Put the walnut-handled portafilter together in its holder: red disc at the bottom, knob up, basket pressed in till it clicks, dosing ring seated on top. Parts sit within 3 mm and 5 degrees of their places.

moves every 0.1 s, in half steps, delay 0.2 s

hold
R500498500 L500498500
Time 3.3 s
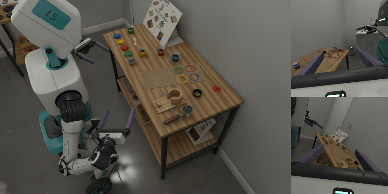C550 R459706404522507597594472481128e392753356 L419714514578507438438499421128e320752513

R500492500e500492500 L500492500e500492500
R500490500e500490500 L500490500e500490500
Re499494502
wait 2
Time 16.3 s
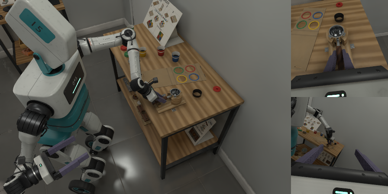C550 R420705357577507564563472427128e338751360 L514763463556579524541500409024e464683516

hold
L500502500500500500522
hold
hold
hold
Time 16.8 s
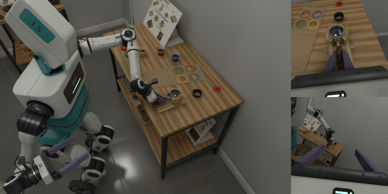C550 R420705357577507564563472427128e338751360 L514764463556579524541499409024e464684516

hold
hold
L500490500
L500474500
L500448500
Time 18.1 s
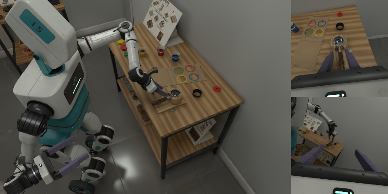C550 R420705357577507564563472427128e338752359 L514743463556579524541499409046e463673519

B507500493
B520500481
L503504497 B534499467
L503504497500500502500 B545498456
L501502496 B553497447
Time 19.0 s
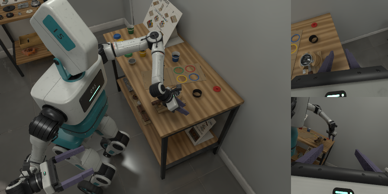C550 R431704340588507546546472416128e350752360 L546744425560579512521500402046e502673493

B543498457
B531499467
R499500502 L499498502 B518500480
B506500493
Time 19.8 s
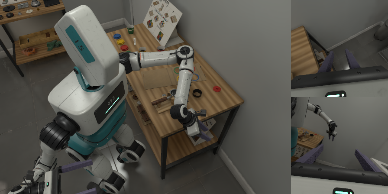C550 R438704325595507531532472409128e363752358 L566743389561579502504500400046e538673459

hold
L506502515500502502484
L513506534501506506500
L523510558503512512500
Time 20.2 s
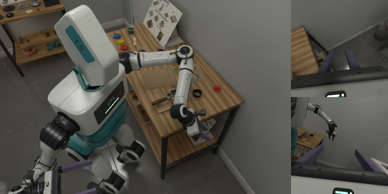C550 R439704325595507531531472409128e363752358 L566744389561579502504500400046e538673460

L533514580506516515500
L538516591506520515500
L538516593506520517500
L536514594506520517500e468500591
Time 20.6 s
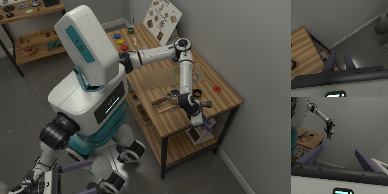C550 R439704325595507531532472409128e363752358 L572746404553585499494503400030e537674475

L536514594506520517500
L537516596506518517500
L537516598506518517500
L537516596506520517500
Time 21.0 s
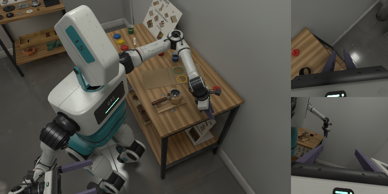C550 R439704325595507531531472409128e363752358 L580750425541591496478505403030e530675497

L537516596506520517500
L539514595508520515500
L539514595508520515500
L537516598506520517500
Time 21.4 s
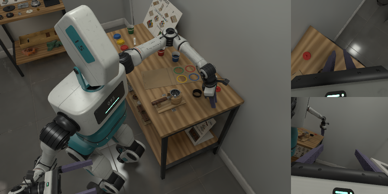C550 R439704325595507531531472409128e363752357 L588753447528596494463505407030e523679508

L537516598506520517500e503498495
L537514598508520515500
L537512596508520515500
L534514592508518516500
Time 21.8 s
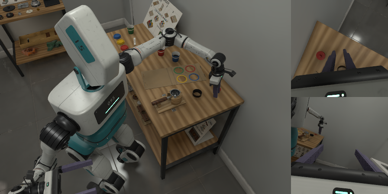C550 R439704325595507531531472409128e363752357 L596757468514599495449503414030e522680510

L535512588508518515500
L528508567506514509500
L518506545503508505500
L510504524503504503500
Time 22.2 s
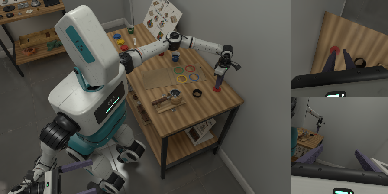C550 R439704325595507531531472409128e363752357 L603759486503600498438500421030e528681502

L504502507
hold
hold
hold
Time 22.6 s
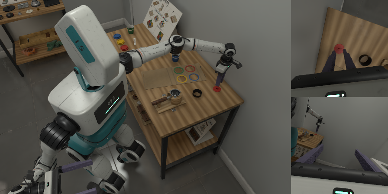C550 R439704325595507531531472409128e363752357 L605760492500600499435499424030e531683496

hold
L500516502
L499532502
L499542502
L500544502
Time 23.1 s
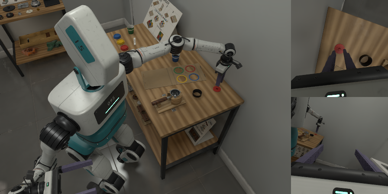C550 R439704325595507531531472409128e363752357 L605761492500600500435500424030e531683496

L500540500
L500530500
L500516500
hold
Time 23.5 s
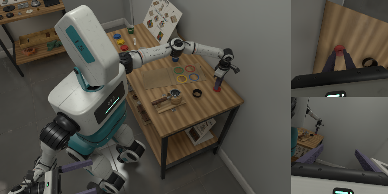C550 R439704325595507531531472409128e363752357 L605771493500600500435500424030e532688494

hold
hold
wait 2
L498500500
hold
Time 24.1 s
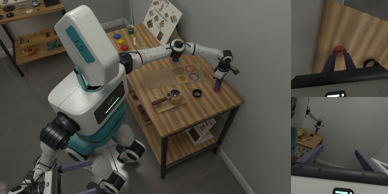C550 R439704325595507531531472409128e363752357 L605773493500600500435500424030e532689494

hold
hold
L500500500500500500470
hold
hold
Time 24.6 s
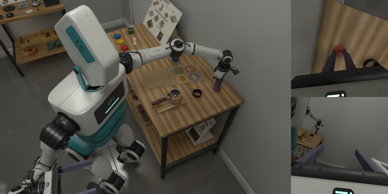C550 R439704325595507531531472409128e363752357 L605773493500600500435500424030e532688494

hold
hold
hold
L500492500
L498476499
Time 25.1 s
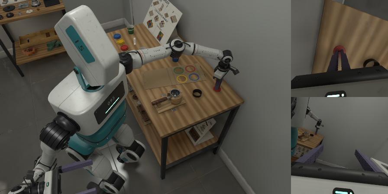C550 R439704325595507531531472409128e363752357 L605773493500600500435500424010e532688494

L487462497500496498500
L469456491500490498500
L448452484498486499500
L431450481498480499500
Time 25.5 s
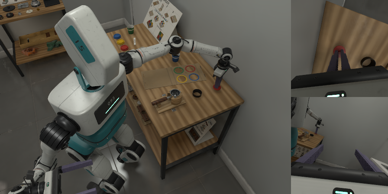C550 R439704325595507531531472409128e363752357 L603767492501600500437501422010e530685498

L420448477498476499500
L411448475498474499500
L406450472498474499500
L404456471498474499500
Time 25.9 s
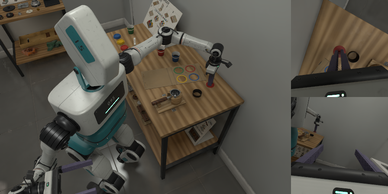C550 R439704325595507531532472409128e363752357 L587755488504600499450502413010e517681515

L402462471498474499500
L400468472498474499500
L397478471498474499500
L397490469496472501500e452522523
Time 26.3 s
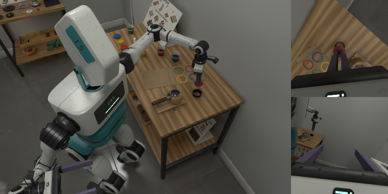C550 R439704325595507531532472409128e363752357 L566746481509600499469502405010e503684527

L397500471496472501500e454526520
L400514472498474499500
L411522475498478499500
L435520481498484500500
